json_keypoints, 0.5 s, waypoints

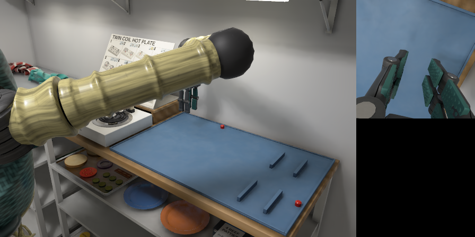R 789 -170 973, -1 1 -100, 100 1 -1, 36. Base. Camera -146 -884 1444, 71 58 -41, 63 -77 0
{"arm": {"points": [790.5, -170.5, 1092.8, 761.6, -170.1, 973.0, 817.4, -169.3, 972.6]}, "base": [0.0, 0.0, 0.000]}

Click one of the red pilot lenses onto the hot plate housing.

{"arm": {"points": [880.9, -267.8, 1076.2, 852.5, -267.7, 956.3, 908.4, -267.0, 956.1]}, "base": [0.1, 0.0, 0.000]}
